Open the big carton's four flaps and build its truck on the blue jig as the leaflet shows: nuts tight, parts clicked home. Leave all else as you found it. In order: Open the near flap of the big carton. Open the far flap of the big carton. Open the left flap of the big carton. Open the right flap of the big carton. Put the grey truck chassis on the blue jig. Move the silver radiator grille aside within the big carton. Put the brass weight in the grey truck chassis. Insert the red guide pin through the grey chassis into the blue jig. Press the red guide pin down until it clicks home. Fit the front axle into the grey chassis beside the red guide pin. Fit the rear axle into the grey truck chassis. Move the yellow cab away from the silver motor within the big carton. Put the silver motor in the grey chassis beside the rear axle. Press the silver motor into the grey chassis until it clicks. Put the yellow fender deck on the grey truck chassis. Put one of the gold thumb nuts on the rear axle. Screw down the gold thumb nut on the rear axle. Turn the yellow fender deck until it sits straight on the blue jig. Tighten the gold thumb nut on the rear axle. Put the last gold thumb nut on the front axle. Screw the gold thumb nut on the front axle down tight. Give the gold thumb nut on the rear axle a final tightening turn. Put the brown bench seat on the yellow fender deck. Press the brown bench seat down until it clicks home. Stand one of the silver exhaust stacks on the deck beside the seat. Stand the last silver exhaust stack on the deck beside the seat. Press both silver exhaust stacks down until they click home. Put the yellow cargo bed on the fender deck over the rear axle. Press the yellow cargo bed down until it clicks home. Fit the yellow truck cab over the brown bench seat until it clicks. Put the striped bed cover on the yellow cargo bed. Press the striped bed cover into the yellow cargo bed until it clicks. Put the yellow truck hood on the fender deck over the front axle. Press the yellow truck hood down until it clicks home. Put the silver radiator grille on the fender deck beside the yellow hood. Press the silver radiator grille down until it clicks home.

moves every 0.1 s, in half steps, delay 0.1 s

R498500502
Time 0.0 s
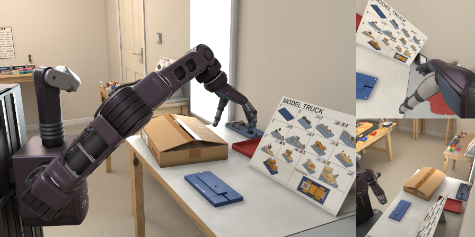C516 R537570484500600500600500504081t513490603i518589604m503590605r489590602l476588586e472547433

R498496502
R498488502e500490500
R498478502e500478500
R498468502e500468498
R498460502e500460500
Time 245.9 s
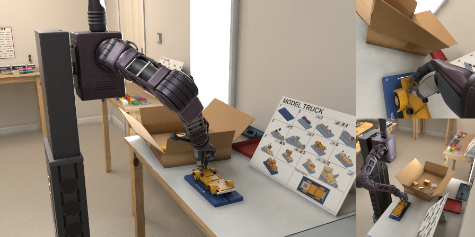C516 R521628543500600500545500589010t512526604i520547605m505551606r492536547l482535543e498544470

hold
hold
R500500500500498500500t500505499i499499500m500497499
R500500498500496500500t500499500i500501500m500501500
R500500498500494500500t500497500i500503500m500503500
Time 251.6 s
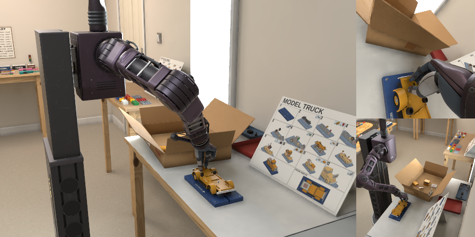C516 R521628543500600500544500590009t512527605i520546605m505550606r491535547l482535543e499544470

R500500500500494500500t500504499i500499500m500497499
R500500500500492500500t500499500i500501500m500501500r500499500
R500500500500490500500t500497500i500503500m500503500r500499500
R498500500498474500500t500495500i500505500m500505500
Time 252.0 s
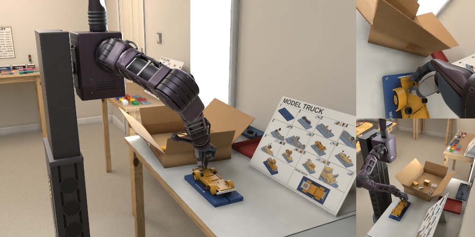C516 R521628543500600500541500591012t513525605i521547605m506551606r491535547l482535543e499544470

R498498500498456500500t500492499i500512500m500508499r500500501l500499501
R498498502500448500500t500496500i500512500m500506499r500499505l500498505e527476516
R500496502500450500500i499512500m500503500l500499504
R500496502500452500500t500501500i499510500e515502514
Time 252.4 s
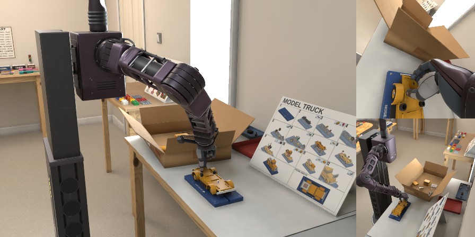C516 R521628543500600500512500599026t513519605i520557605m506559605r492534550l482533545e503540473

R498496502500450500500i500503500m500499500r500500502l501499502
R496498503500434500500i500497500r500500502l501499502
R498498502500414500500l501499502
R499498504500398502500i500496501r500500502
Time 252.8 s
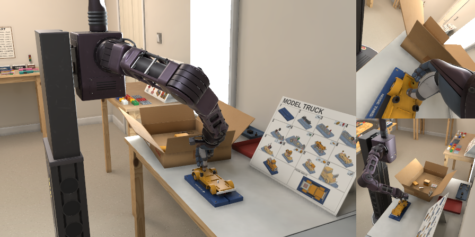C516 R521627542500600499470501595027t513520605i520561605m506558605r492534553l482532548e506541476

R499498504500394502500r500500502l500500501
R498498502500392500500i500499500e550512564
R500500500500390498500l500500501e551500570
R502500500498392498500
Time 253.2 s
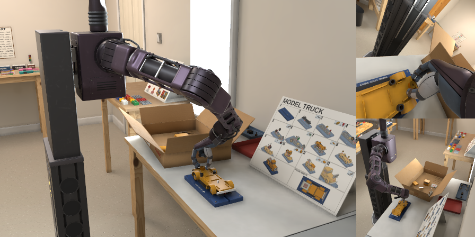C516 R521627543500600501412500548025t513520605i520558605m506558605r492534555l482532549e515545486

R500500502498394498500e544494576
R500502500498398498500e542480578
R500502500498400498500e538472579
R500502500498408498500e531474574
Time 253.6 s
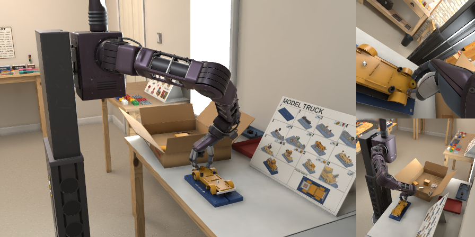C516 R521627543500600501403500476025t513520605i520558605m506558605r492534555l482532550e524543502

R500504500498414500500
R500502498498440500500e514486542
hold
R498500500500494498500
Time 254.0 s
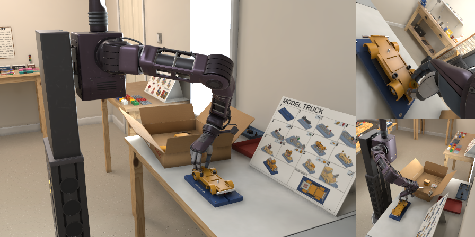C516 R521628542499600500427499432025t513520605i520558605m506558605r492534555l482532550e529539514

hold
hold
R498498502500504500500t500505500i500496500m500495500
R496498501500506500500
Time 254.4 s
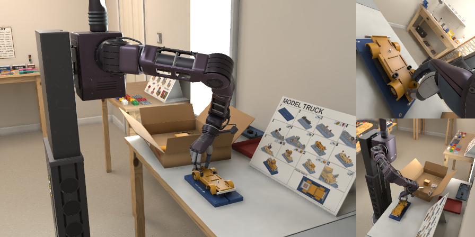C516 R521628542500600500428500431025t513520605i520558605m506558605r492534555l482532550e529539515

R496500501500508500500t500505500i500496500m500495500
R498500500500512500500t500505500i500496500m500494500
R498500500500532500500t500500499i500496500m500494500
R498500500500554500500t500499500i500496500m500494500
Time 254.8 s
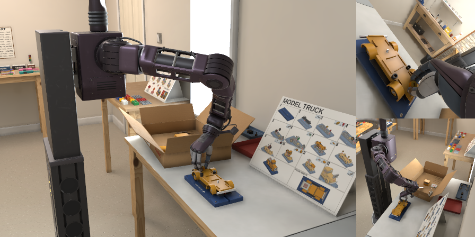C516 R521628543500600500422500437015t513525605i520553605m506552606r492534555l482532550e529539514

R498500500500574498500i500496500m500500499e486504458
R496500503500588500500i500495500
R499500504500596500500
R499500504500602500500i500495500
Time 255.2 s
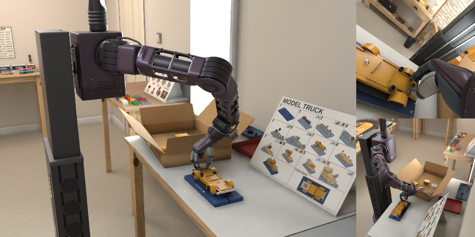C516 R521628543500600500401500488014t512523605i520548605m506552605r492534555l482532550e526540506

R498498502500604500500t500505499i500499499m499498499
R498498502502606500500t501510498i499497499m499496499r500500499l500501499
R499500504502608498500t501513496i499496497m499494498r500500497l501500498
R501500504500608498500t501510497
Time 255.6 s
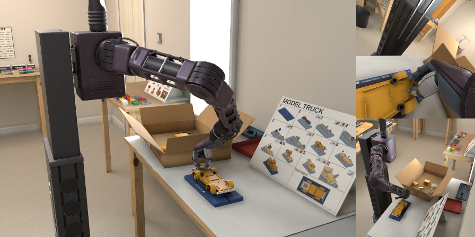C516 R521628543500600500420500560010t513526604i520547605m505551605r492534555l482533549e518542490

R501500504500606500500t500508498m500496499l501500498
R501500504500600500500t500508498i499496499m500495498r500500498l501500498
R500500502500580500500t500509497m500494497r500500498e465494464
R500500502502562500500t500510497m500493497r500500498l500500498
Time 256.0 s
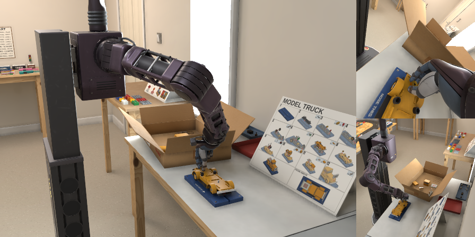C516 R521628543500600499481501598009t513527604i520547605m505551605r492534552l483533547e508540478

R500502502502552500500t500509498r500500498l500500498e478504481
R501500504500548500500t499507498m500493498r500500498
R498500502500550500500t499506498m499494498r500500498l500501498
R500500502500554500500i499497499r500501498e464530478
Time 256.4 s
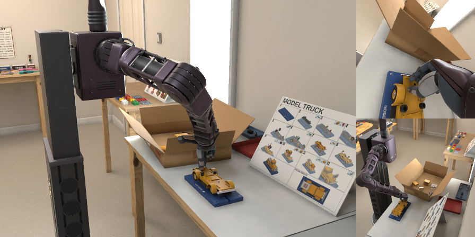C516 R521628543500600500518501598009t513527604i520546605m506551605r492533550l482533545e504540473

R502500502500550500500t500507498
R504500501500532498500l500501499
hold
Rt501509498m500493497r500501499
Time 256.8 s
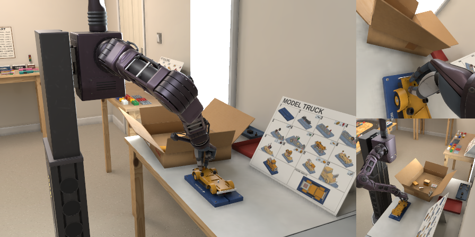C516 R521628543500600500544500590009t512527604i520546605m505551605r492534548l482534543e498545470

R502500500500500500500t501510497l500501500
Rt500511497i499497499
R502500500500498500500t500505499i499498500m500496499
R502500500500496500500t500499500i500499500m499500500r500499500l500499500
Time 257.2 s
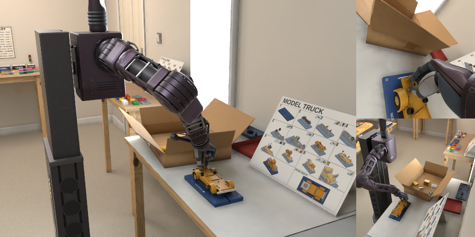C516 R521628543500600500544500590009t513527604i520546605m505551605r492535547l482535543e498545470

R502500498500494500500t500497500i500502500m500502500
R500502500500492500500t499495500i500504500m500504500
R500500500498480500500t499493500i501511500m500507500r500500502l500500501
R500500500498464500500t500496500i501513500m500506500r500501504l500500503
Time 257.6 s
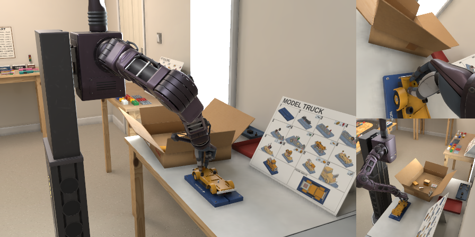C516 R521628543500600500540500592015t513523604i520548605m505554606r492534548l482534543e498544470

R500498502500452500500i500514500r500499505l500499503
R501496504500450500500i499512500m501501499r500499503l501499505
R503496504500450500500i499510500r500500502
R500496502500450500500i499500501r500500502l501500503
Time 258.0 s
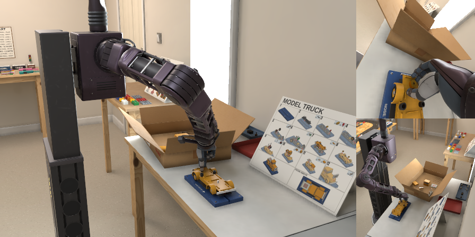C516 R521628543500600499508501600027t513520604i520562605m505558605r492534552l482533547e502541472

R498496502500444500500i500495501
R498498502500424500500l500500501
R500498502502406500500r500500502
R499498504502394500500
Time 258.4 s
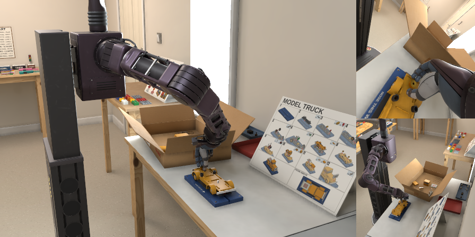C516 R521627542500600499461501592026t513520604i520559605m506558605r492534554l482533549e506542476

R498498502500392500500
R500500502498392500500e551510568
R502500502498394500500
R500500502498392498500e548494577
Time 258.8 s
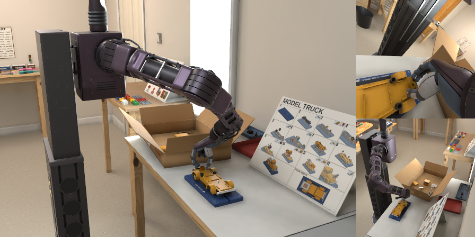C516 R521627543500600501408499540026t513520604i520558605m506558605r492534556l482533550e515546488

R500500500498394498500e546480579
R502502500498398498500e543468580
R502504500498406498500e536470579
R500504500498410498500e529468574
